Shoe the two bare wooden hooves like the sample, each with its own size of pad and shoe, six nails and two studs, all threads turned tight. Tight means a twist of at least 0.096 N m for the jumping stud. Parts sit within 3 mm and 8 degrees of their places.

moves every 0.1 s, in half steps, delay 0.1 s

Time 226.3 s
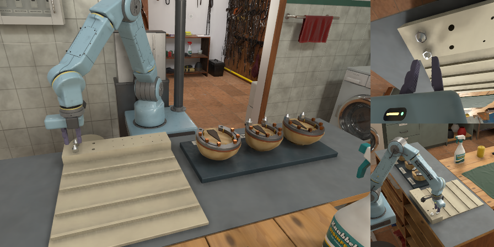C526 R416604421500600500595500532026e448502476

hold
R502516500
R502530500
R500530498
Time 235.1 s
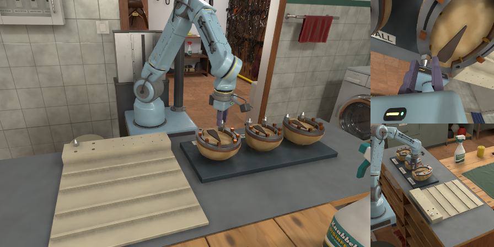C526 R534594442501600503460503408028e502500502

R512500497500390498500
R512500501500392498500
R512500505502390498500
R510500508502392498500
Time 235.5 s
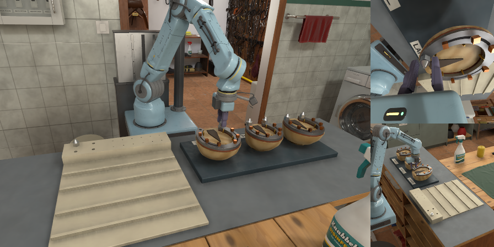C526 R537594442501600502542502409028e498500498

R508500508500392498500
R508500510500390496500
R507500512500392496500
R503500512500392498500
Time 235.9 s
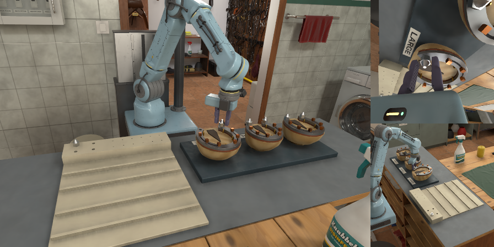C526 R539594444501600503596500471028e494499495

R499500514500392498500
R497500512500392498500
R495500512500390498500
R492500510500392496500
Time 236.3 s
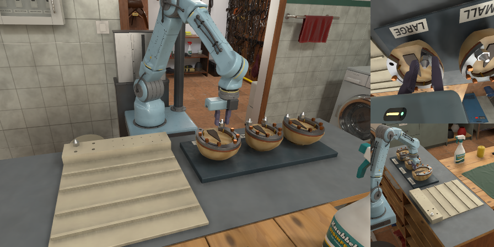C526 R538594447501600503586498551028e490498493

R490500508500394496500
R488500507500394498500
R488500503498394498500
R488500501500394496500
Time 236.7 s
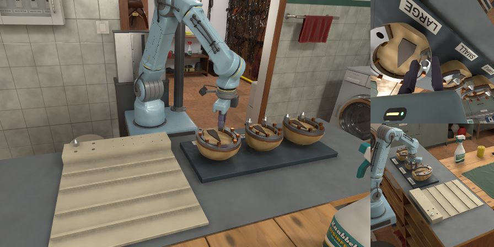C526 R536594449500600503521497598028e485497491

R488500499500398496500
R488500497500396498500
R490500494500396498500
R492500490500396496500e487502489
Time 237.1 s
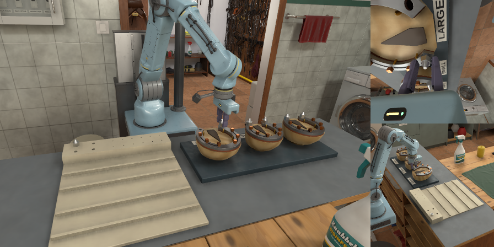C526 R533594448500600503446498584028e481498488

R493500488500396496500
R496500490498396498500
R495500488498394498500
R499500488500398498500
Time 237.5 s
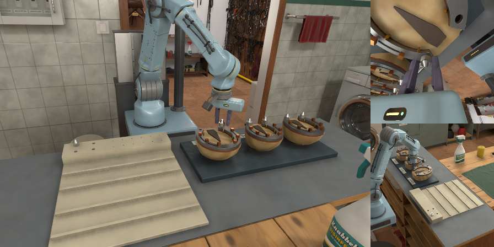C526 R532594446500600502402500519028e477498485

R504500490500406498500
R508500494500426498500
R508500500500450498472
R506500500500476498500
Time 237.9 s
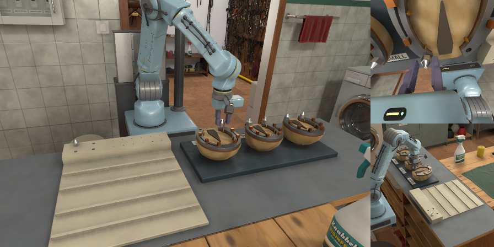C526 R533594444501600502410502457028e475500481

R502500500
hold
hold
hold
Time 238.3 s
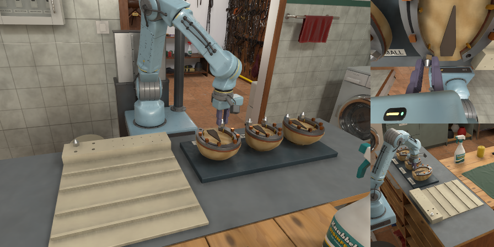C526 R534594444501600502413502452017e475500481

hold
hold
R498502500500524502500
R498504502502550502500
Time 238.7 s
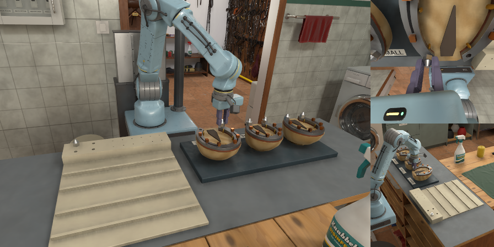C526 R533594444501600503409502458017e476500481

R498506506502576502500
R500508506500594504500
R500508508500602504500
R502508508502606504500
